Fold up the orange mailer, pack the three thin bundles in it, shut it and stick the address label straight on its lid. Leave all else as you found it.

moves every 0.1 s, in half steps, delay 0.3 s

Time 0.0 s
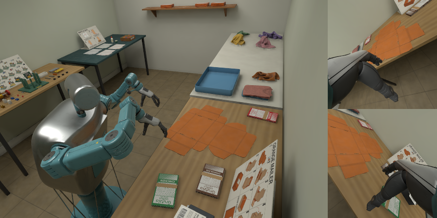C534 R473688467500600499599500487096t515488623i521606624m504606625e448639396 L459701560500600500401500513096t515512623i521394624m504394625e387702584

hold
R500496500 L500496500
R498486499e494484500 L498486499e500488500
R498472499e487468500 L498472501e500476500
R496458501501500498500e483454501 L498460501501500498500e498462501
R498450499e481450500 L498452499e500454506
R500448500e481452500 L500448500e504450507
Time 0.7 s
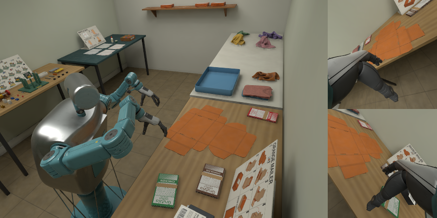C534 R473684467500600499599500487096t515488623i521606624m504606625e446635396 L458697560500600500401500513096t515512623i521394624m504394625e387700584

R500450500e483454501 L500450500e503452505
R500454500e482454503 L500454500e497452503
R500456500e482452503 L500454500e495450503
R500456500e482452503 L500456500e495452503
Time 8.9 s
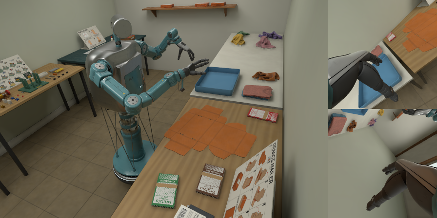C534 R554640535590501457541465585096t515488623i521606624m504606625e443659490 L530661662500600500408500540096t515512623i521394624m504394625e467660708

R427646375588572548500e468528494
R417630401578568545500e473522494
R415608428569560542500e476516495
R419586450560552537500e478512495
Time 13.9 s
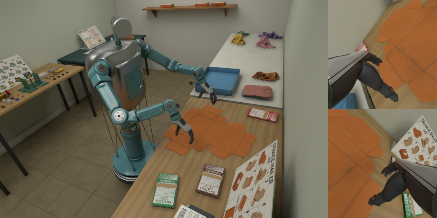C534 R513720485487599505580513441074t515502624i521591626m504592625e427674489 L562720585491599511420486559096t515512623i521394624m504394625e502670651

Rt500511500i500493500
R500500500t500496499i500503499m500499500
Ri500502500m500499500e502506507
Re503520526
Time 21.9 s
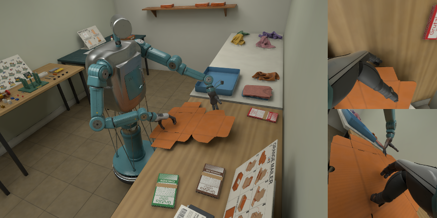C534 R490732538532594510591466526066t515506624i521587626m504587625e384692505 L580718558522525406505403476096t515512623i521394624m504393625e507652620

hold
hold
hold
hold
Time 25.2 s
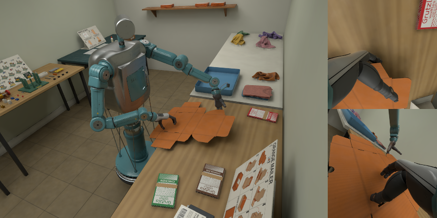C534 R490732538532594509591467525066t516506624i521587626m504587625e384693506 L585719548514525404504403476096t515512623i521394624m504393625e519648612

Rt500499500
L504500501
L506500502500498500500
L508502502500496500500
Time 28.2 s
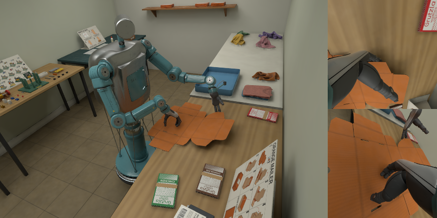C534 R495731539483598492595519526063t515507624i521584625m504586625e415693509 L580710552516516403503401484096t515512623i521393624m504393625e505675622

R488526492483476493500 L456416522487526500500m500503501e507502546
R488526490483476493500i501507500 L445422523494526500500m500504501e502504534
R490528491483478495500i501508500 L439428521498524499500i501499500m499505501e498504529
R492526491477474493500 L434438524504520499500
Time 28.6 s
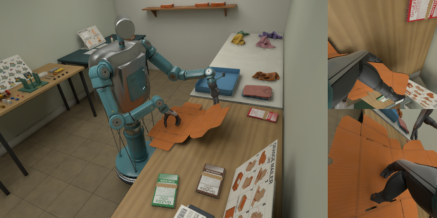C534 R495731538496598481591511540064t515507624i520584625m504587625e411693506 L573690558499502400499400498096t515512623i521395624m505390624e506677633

R492524493472468489500i502507501 L427452526506518500500m498505501
R494522494469466486500 L421468526509516497500
R494520494466466488500 L419482525513514491500e479518540
R494522494468472488500i503507501 L419498519515510486500e479516554
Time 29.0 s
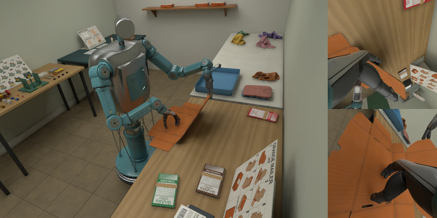C534 R495732537509595470584509553065t515507624i520586624m504587625e408691502 L560678562486503401498400497096t515512623i521395624m505393625e505679639

R493522496471482487500 L419512511514508481500e474516551
R490524497472488487500 L422526503515508477500
R490524497473490485500i504506500 L427536501516506474500m499500500
R492524498475492486500 L432542496517504472500
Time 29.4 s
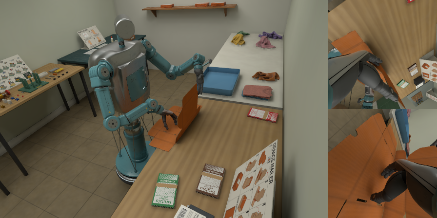C534 R495731537532583454572510568065t515507624i519587626m504587625e405691499 L540676567478516404486402487096t515512623i521395624m504396626e500682649

R492522498475494486500 L433544492517506472500m499499500
R492522498480496490500i505505499 L441546488515508471500m499498500
R492522498485498493500i506505499 L448550484513512472500
R492522498487500496500 L454552480512514474500m500498500
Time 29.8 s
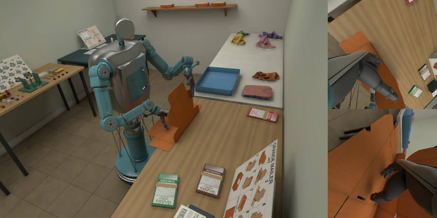C534 R494732537544571446570510571066t515507624i519588626m504587625e400692501 L527684567479530407468408477096t515512623i521395624m504396626e492687655

R492520498489500495500 L456554478512514474500
R492520498491500495500i507503500 L461556478510516474500
R492520500491502495500 L465556477510518474500m499499499e469514499
L479556479508520475500e477510501
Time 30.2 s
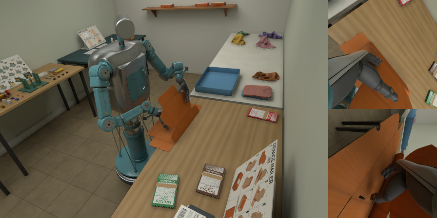C534 R494732537552561440570510571066t515507624i519589625m504587625e397693503 L514696564479545413445421472096t515512623i521395624m504394626e486690657

Ri507501501 L493554481505524478500
L513540491501516490500m499498500
Ri508500501 L529520501499504504500
L551496511495486524500m498496500
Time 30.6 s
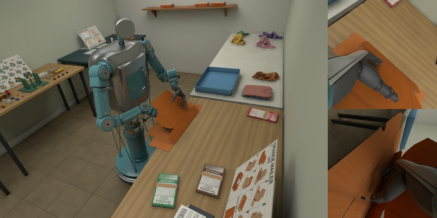C534 R494732537554556438571508570067t515507624i520590625m504587625e395694505 L509708559476554420428435478096t515512623i521395624m505395625e482691657

Ri508500500 L573476522490472541500
R494520498496498507500i507499500 L588474527484470545500m498496499
R494520498 L596486529483476543500
R494518498 L601496533482482538500
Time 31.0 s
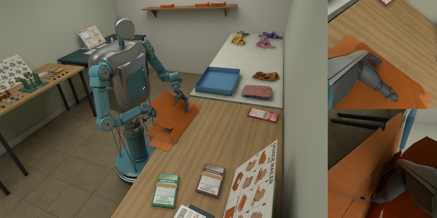C534 R494732537555556438571508570066t515507624i521589625m504587625e395694505 L519707561475547416439425476096t515512623i521395624m504394625e485690658

R495514496499500510500i507499501 L602502537484486533500m499499500
R497496495505498518500 L594510554487494517500
R504476493513496527500 L587518572487506500500m500501500
R511474497520492531500 L577524582490516486500m501502500
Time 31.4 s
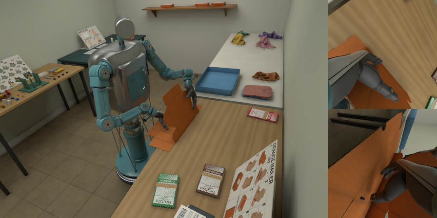C534 R494732537555556438571508570066t515507624i521588625m504587625e395694505 L537705567476531408464409479096t515512623i521395624m503392625e491687657

R519478500523490528500i498499500 L567528581492524477500
R520490498525490527500i495500499 L545530558500532466500
R520496496525490527500i494500499 L518528529505538456500
R520502496525490527500 L501526509509542450500
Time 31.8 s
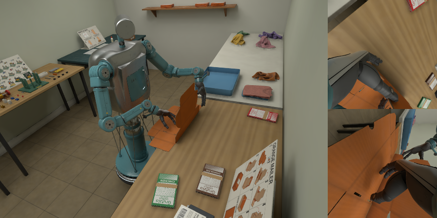C534 R495728537546571447567512574066t516507624i528587626m504587625e403690498 L554709582470523407462408490096t515512623i521395624m503393625e496682662

R522504496525490527500i498500500 L496528505509542450500
R522506496525492527500 L498528506509542450500
R522506496525492527500 L496528505508544452500
R520506498527492527500 L495526503510544453500
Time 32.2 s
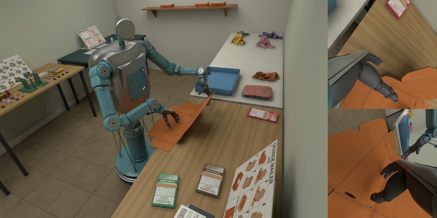C534 R500728536532588466558510581066t516507624i521587625m504587625e413685492 L557716588453541421431428504096t515512623i521395624m504393625e498680663

R520506496527492527500 L495526503509542450500
R520510496525492527500 L494526505509542450500
R520512498523492526500 L492526506508544452500
R515518498519494520500 L493526504508544452500
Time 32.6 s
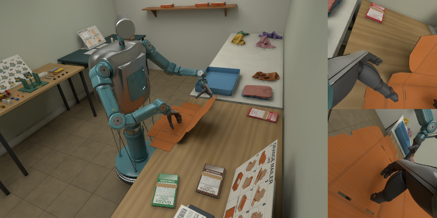C534 R504730536516598485552505586065t516507624i521587625m504587625e422680490 L556722590450563441414455525096t515512623i521395624m504393625e498680664

R511526499512496514500 L491528503508544452500
R504528499506498506500 L490528505509544450500
R501534498 L492528506508542452500
R497536497t499500500 L497520503506528468500
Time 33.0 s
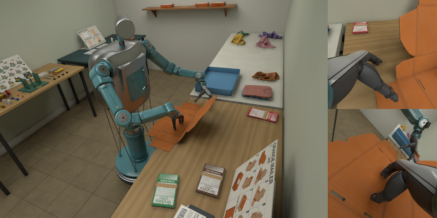C534 R507733537501600500547500588064t516507624i522586625m504586625e430678493 L555729592460583460416484551096t515512623i521395624m504393625e496680666

R495536496t498502500i499503500
Rm499503501 L502504499501502498500
Ri499504500
Rt497504500m499504501 L501502496t500498500i500502500m500503500
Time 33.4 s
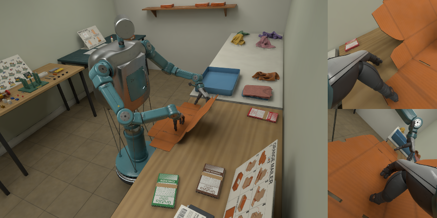C534 R508733537501600501547499588066t517504624i522585625m504585625e431678494 L554733593474592471426500567096t515512623i521395624m504393625e494681668

Rt497504501i499505501 L490502478493500508500t500493501i500507501m500508500
Rt496505501i498506501 L474504454485502516500t500488501i500512500m500513500
Rm499505501 L457500456482502518500t500485501i500508499m500513500
Rm500504501 L445490475485500514500t500488500m500512500
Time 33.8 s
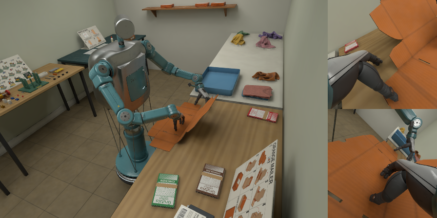C534 R508733537501600501547499588066t517504624i522585625m504586625e431678494 L552733590470590468426500568093t515508624i521402627m504398625e494681667

Rt496505500i498507499 L439478494488500511500t500494500i500500499m500506500
R495538496498500501500 L437468502490500512500i500501500m500500501
Rt495505500i498507499 L438470490489490509500t500494500i500505500m500500501
L438478469487476509500t500489500i500508501m500502500
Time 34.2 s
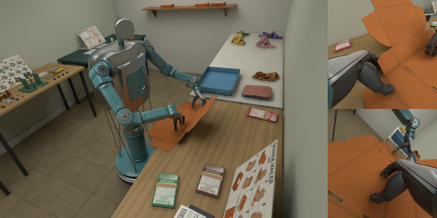C534 R507733537501600501547499588067t517505624i521587626m504588625e431678494 L540729585462583459427500568071t516495624i521408625m504411625e489684668

Rt497506500i501500500m500501501 L442490449487460502500t500484499i500511500m500506499
Rt498509501i501495501m500498501 L450500439489452496500t500503500i500502500m500502499
Rt499511500i501493500 L460510431488450490500i501499500
L476518428491454487500i501496500
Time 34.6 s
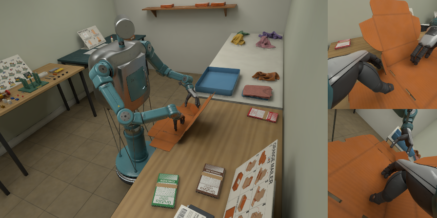C534 R508733537501600500547499588070t517504624i520591625m504587624e431678494 L527725578470578445414503551054t516483624i520416625m504413625e476688673

Rt499513500i501493500m500497500 L494526429497468491500i501497500e423534403
Rm500498500 L509532436499486496500m500500501
Rt498511500 L513526458501496498500
Rt498509501i500497501m499499501
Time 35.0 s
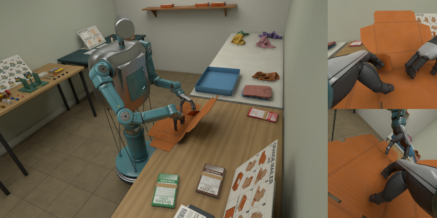C534 R508733537501600500547499588068t517504624i521588625m505587625e431678494 L523728565491576435404511526065t515493624i521413625m504413625e454698655

Rt498507501i500498501 L495494515502502501500i500501500
Rt498506501i500499501 L487478542501506502500
Rt498507500i500498500 L495470565505518504500m500499500
Rt498510500i500496500m500499500 L511470579509532505500
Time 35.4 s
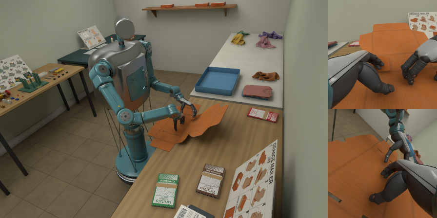C534 R508733537501600501547499588068t517504624i521588625m504586625e431678494 L524730561493576435404512524066t515493624i521412625m504413626e454699651

Rt498513500i500494500m500498500 L534478586515548505500
Rt498512500i500495500 L546488587519558506500e648406606
Rt498511500i500496500 L524490572514558494500
Rt498510500i500497500m500499500 L482490547503552478500
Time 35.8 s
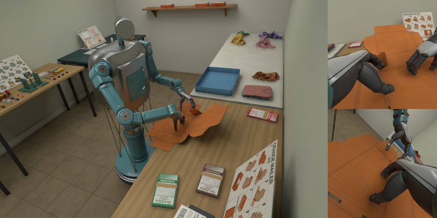C534 R508733537501600501547499588068t517504624i521587625m504586625e431678494 L524724577478580444411508545066t516493624i521413625m504412626e469690673

Rt498509500i500498500 L434496517491546462500
Rt498507500i500499500m500500501 L401500495483540453500
L386502484477536451500
Rt498506501 L384502483475536451500
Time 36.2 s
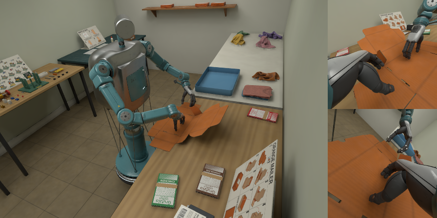C534 R508733537501600501547499588068t517504624i521588625m505586624e431678494 L521722589472586457436517575066t515493624i521413625m504412626e480676687

Rt498505501i500499501m500500501 L400504486478532456500e484478526
L418504487484526464500e489486515
L428504489487522469500e473502506
Rt498506500 L433514486488522471500e431530492
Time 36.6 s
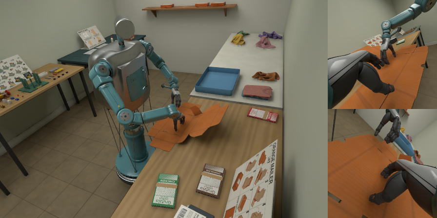C534 R508733537501600500547499588068t517503624i521587625m505586625e431678494 L496723585493584446471550582066t515493624i521413625m504412626e472672694

Rt498509500i500497500m499499500 L439534481487520473500e398552471
Rt498510500 L459548477489514480500
Rt498509500 L488554471495508490500
Rt498508500i500497500 L515530471
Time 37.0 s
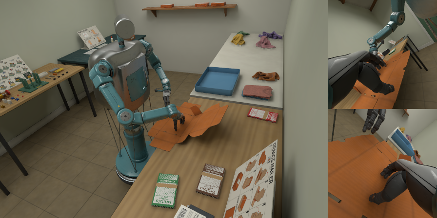C534 R508733537501600501547499588068t517504624i521587625m505586625e431678494 L483726582500580440492560580066t516493624i521413625m504412626e459678693

Rt498507500i501498500m500500501 L530482476
Rt498506501 L537446480
R491536495t498505501i501499501 L542432479t495496500
L550434473t493492501
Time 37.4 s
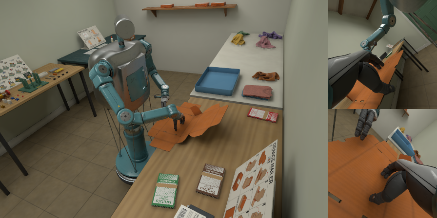C534 R508733537501600501547499588068t517504624i520588625m504586624e431678494 L483730577501579438497562579069t519497624i521413625m504412626e456683686

Ri501500500 L561444466t491491501
Rt498506500i501499500 L571462461t490490500e565500474
Rt498508500i501497500m501499500 L575482460t490491500
L572500461t491492500
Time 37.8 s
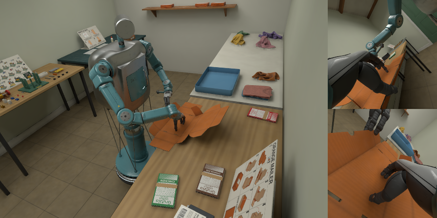C534 R508733537501600500548499588068t518504624i520588625m504586625e431678494 L493717572501579439497561579069t519497625i521413625m504412626e472679687

L562514467t491493500
Rt498506500i501498500m500500501 L539510481t491493499
L507498498t492495499
Rt497505500i501499500 L473490519502496501500
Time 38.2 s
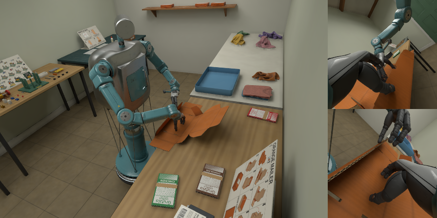C534 R508733537501600500548499588068t518504624i520588625m504586625e431678494 L505717566501579438497562579065t516492625i521413625m504412626e480682679

L447492542504492507500t497501499
Rt498504501m500501501 L453500557507482519500t499503500
L486508559513470533500t501504500e433490542
L514516557516460545500t502504500e414508522
